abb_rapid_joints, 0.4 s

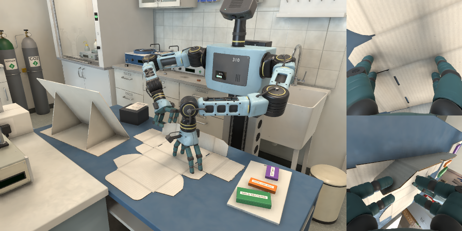R joints 67 67 -84 121 92 -42 -51, 434 -107 941, 20 65 -74, -19 76 62, 34, tips 19 -25 110, 19 25 109, -19 25 109, -19 -25 110. L joints 73 20 -81 71 74 -87 121, 544 86 894, 1 0 -100, -33 -94 0, 112, tips 18 66 131, 19 -66 131, -19 -66 131, -19 66 131. Torso joints 719. Base. Camera 1176 582 1407, -69 -62 -38, -67 74 1
T_ROB_R: MoveAbsJ [66.7,66.7,-84.3,120.7,92.2,-41.6,-51.5], vmax, fine, tool0;
T_ROB_R: g_MoveTo 34.2;
T_ROB_R: Set_thumb [18.6,-25.3,109.6];
T_ROB_R: Set_index [18.6,25.0,109.3];
T_ROB_R: Set_middle [-18.6,25.0,109.3];
T_ROB_R: Set_ring [-18.6,-24.9,109.7];
T_ROB_L: MoveAbsJ [72.9,20.0,-80.6,71.1,73.5,-87.4,120.6], vmax, fine, tool0;
T_ROB_L: g_MoveTo 111.7;
T_ROB_L: Set_thumb [18.5,66.0,131.0];
T_ROB_L: Set_index [18.6,-66.2,131.0];
T_ROB_L: Set_middle [-18.6,-66.3,131.0];
T_ROB_L: Set_ring [-18.6,66.2,130.9];
Set_torso [719.5];
Set_base [0.0,0.0,0.0];

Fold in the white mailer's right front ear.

T_ROB_R: MoveAbsJ [71.4,51.4,-85.5,116.1,78.2,-48.1,-32.5], vmax, fine, tool0;
T_ROB_R: g_MoveTo 34.3;
T_ROB_R: Set_thumb [18.6,-24.4,109.6];
T_ROB_R: Set_index [18.6,25.1,109.4];
T_ROB_R: Set_middle [-18.6,24.9,109.1];
T_ROB_R: Set_ring [-18.6,-24.9,110.3];
T_ROB_L: MoveAbsJ [72.0,19.7,-81.2,70.4,73.3,-86.7,120.2], vmax, fine, tool0;
T_ROB_L: g_MoveTo 100.9;
T_ROB_L: Set_thumb [17.6,63.9,132.2];
T_ROB_L: Set_index [18.6,-59.2,133.4];
T_ROB_L: Set_middle [-18.6,-57.5,134.0];
T_ROB_L: Set_ring [-18.6,60.1,133.9];
Set_torso [718.6];
Set_base [0.0,-0.1,0.0];
